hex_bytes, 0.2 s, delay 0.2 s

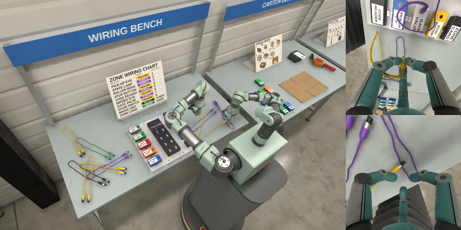R 543 1270 1034, 0 100 0, 84 0 -55, 30, tips 0 -23 133, 19 12 133, -20 12 133. L 265 1145 974, 2 100 2, -97 2 26, 8, tips 0 12 146, 10 -6 147, -11 -6 146. Base. Camera 1332, 7 77 63, 100 -9 0

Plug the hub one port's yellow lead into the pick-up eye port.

800800800800800800CA7800800800800800800800800800803803800800800800FFF80081A81A8267F38267DA7E6826800800800
